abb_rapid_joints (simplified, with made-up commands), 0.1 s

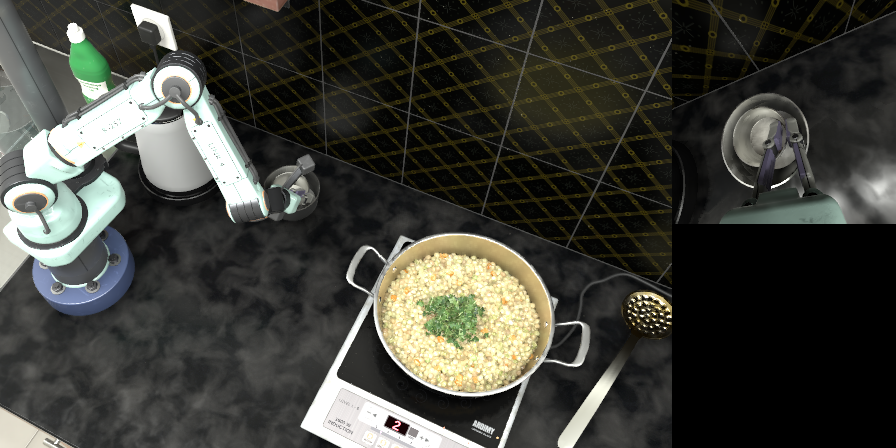R joints -52 57 -29 115 -59 -14 129, 254 330 45, -5 67 -74, 100 1 -6, 6. Camera 736 -258 1144, -30 44 -85, 84 55 -2
MoveAbsJ [-52.2,56.9,-29.3,115.3,-58.7,-14.5,129.3], v10, fine, tool0;
g_MoveTo 6.5;

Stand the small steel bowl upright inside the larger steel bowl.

MoveAbsJ [-53.3,56.2,-30.7,115.8,-59.5,-14.2,129.8], v60, fine, tool0;
g_MoveTo 18.0;
